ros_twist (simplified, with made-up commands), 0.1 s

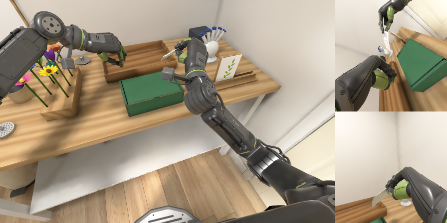R 573 -152 1022, 91 23 -35, 42 -55 73, 0, tips 15 41 124, 24 50 125, 6 53 125, -10 43 56, -22 41 51. L 631 56 960, 37 -20 -91, -5 97 -24, 0, tips 14 -43 121, 23 -50 125, 5 -51 125, -10 -41 61, -22 -40 54. Base. Camera 98 -16 1286, 63 -13 -77, -20 -98 0

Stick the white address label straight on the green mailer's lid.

right_twist: {linear: {x: -0.035, y: 0.209, z: -0.083}, angular: {x: 0.53, y: -0.03, z: -0.22}}
right_gripper: {position: 0.000}
right_thumb: {thumb_x: 0.000, thumb_y: 0.000, thumb_z: 0.000}
right_index: {index_x: 0.000, index_y: 0.000, index_z: 0.000}
right_middle: {middle_x: 0.000, middle_y: 0.000, middle_z: 0.000}
right_ring: {ring_x: 0.000, ring_y: 0.000, ring_z: 0.000}
right_little: {little_x: 0.000, little_y: 0.000, little_z: 0.000}
left_twist: {linear: {x: 0.000, y: 0.003, z: 0.000}, angular: {x: 0.00, y: 0.00, z: 0.00}}
left_gripper: {position: 0.000}
left_thumb: {thumb_x: 0.000, thumb_y: 0.000, thumb_z: 0.000}
left_index: {index_x: 0.000, index_y: 0.000, index_z: 0.000}
left_middle: {middle_x: 0.000, middle_y: 0.000, middle_z: 0.000}
left_ring: {ring_x: 0.000, ring_y: 0.000, ring_z: 0.000}
left_little: {little_x: 0.000, little_y: 0.000, little_z: 0.000}
cmd_vel: {linear: {x: 0.000, y: 0.000}, angular: {z: 0.00}}
